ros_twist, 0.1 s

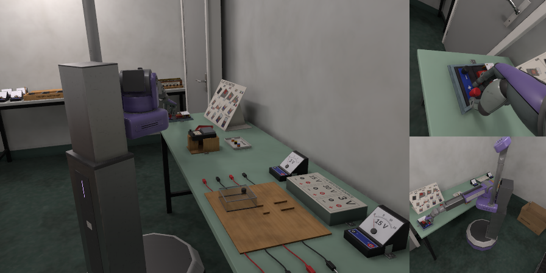R 627 510 46, 0 -1 -100, 99 16 -1, 25, tips 15 28 121, 24 68 123, 6 68 123, -8 28 66, -17 31 57. Base. Camera -777 -1274 606, 67 68 -31, 71 -71 -4

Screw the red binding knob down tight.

twist: {linear: {x: 0.004, y: -0.003, z: -0.003}, angular: {x: 0.00, y: -0.02, z: 1.81}}
gripper: {position: 0.025}
thumb: {thumb_x: 0.000, thumb_y: 0.000, thumb_z: 0.000}
index: {index_x: 0.000, index_y: 0.000, index_z: 0.000}
middle: {middle_x: 0.000, middle_y: 0.000, middle_z: 0.000}
ring: {ring_x: -0.005, ring_y: 0.010, ring_z: 0.021}
little: {little_x: 0.000, little_y: -0.005, little_z: 0.037}
cmd_vel: {linear: {x: 0.000, y: 0.000}, angular: {z: 0.00}}
